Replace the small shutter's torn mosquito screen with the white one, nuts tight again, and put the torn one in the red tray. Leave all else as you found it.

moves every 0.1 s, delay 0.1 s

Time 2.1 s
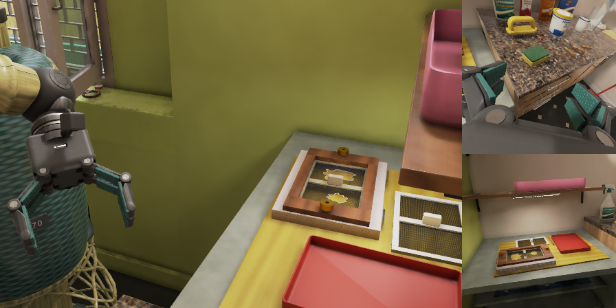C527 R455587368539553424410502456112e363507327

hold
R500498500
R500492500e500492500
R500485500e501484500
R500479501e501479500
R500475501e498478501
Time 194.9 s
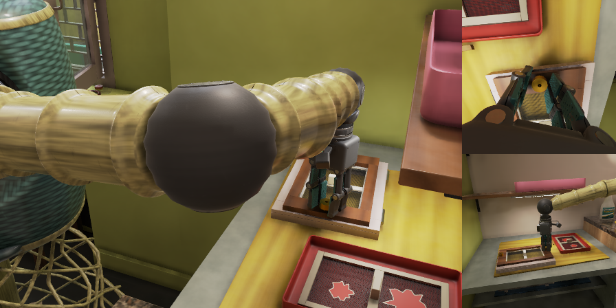C527 R551623446500600500427500569036e498542340

hold
hold
R500500500
hold
R500500500500513500500
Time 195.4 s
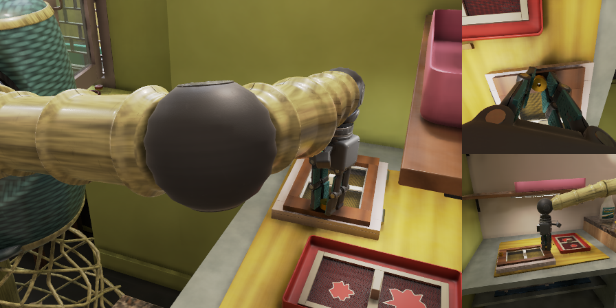C527 R551623446500600500427500569023e498542340

R500500500500533500500e500498501
R500500500500547500500
R500500500500551500500
R500500500500551500500
R500500500500551500500e500495502
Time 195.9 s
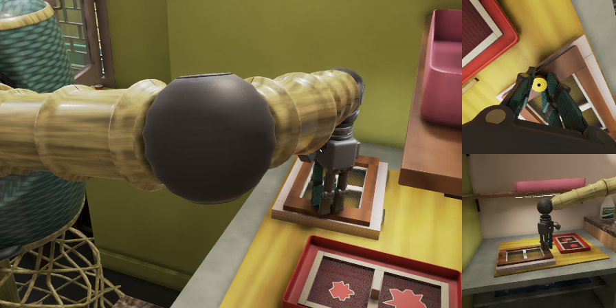C527 R551623446500600500479500598023e498540341

R500500501500551500500
R500500501500552500500
R500500501500553500500
R500500501500553500500
R500500501500553500500e500494503
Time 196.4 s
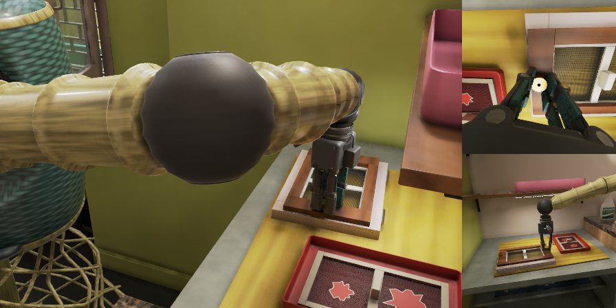C527 R551623446500600500569500573023e497535342

R500500501500553500500
R500501502500553500500
R500501502500553500500
R500501502500553500500
R500501502500553500500
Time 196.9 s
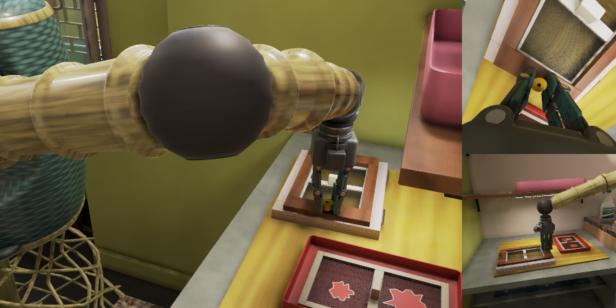C527 R551623446500600500599500483023e497531344

R500501502500553500500e499492504
R500501502500553500500
R500501502500553499500
R500501502500553499500
R500501502500553500500
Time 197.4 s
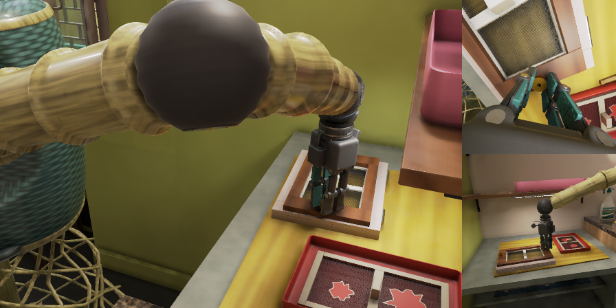C527 R551623446500600500540500408023e496525347

R500501502500553500500
R500501501500553499500e499489506
R500501501500553499500
R500501501501550500500
R500501501501542500500
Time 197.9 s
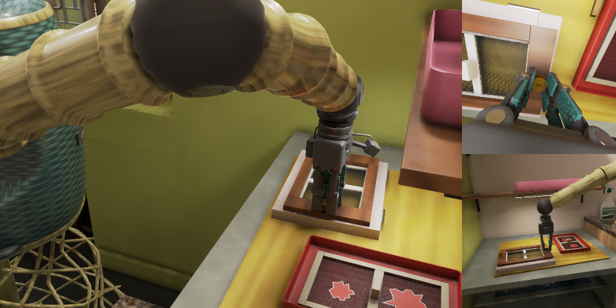C527 R551623446500600500437500422023e495517351

R500501501500530500500
R500501501500516500500
hold
hold
R500501501500501500519
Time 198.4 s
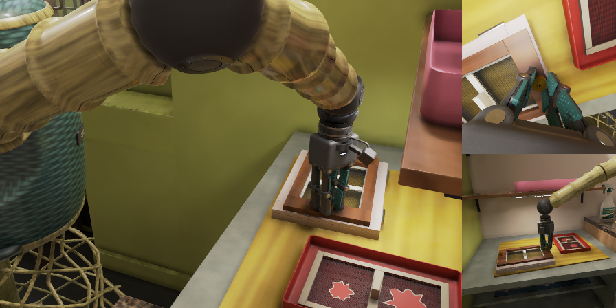C527 R551623446500600500414500449023e495514353

hold
hold
hold
hold
hold
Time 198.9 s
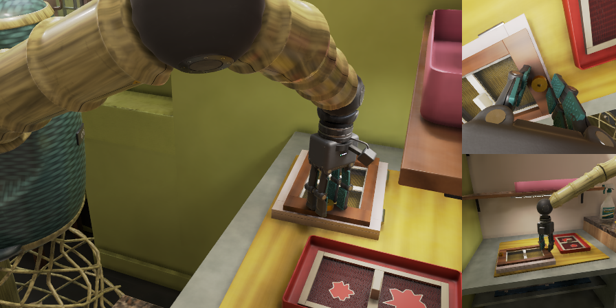C527 R551624446500600500413500450042e495514353

hold
R499485500500500499500
R497471500501500497507
R493467499502500491500
R488474498503500485509
R486478499503500483500
R485481498504500482507
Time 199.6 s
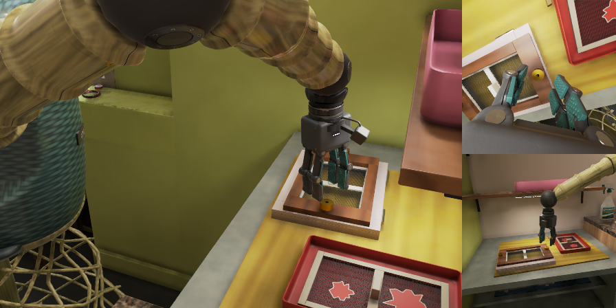C527 R548612445513599502414512450056e487506348

R486481498504500482500e474487480
R485481496503500482507e475490480
R485481497503500482500
R485482498504500482506
R485482498504500482500
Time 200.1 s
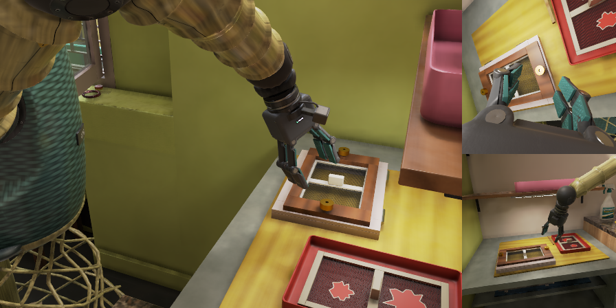C527 R540602444545589509424543452070e473500338

R486482497503500483504
R488485498503500485500
R491488499502500488500
R495494499501500494500
hold
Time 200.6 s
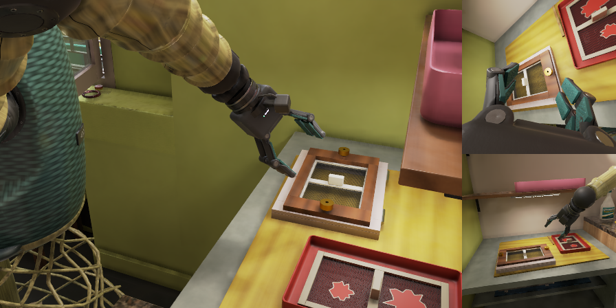C527 R533593442568572514440566455080e465501329

hold
hold
hold
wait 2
R500501501
hold
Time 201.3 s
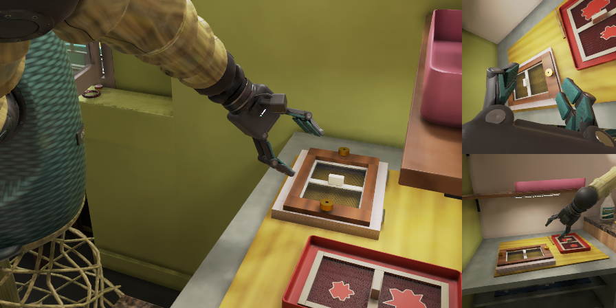C527 R533593442569571514441567455080e465502328

hold
hold
hold
hold
hold
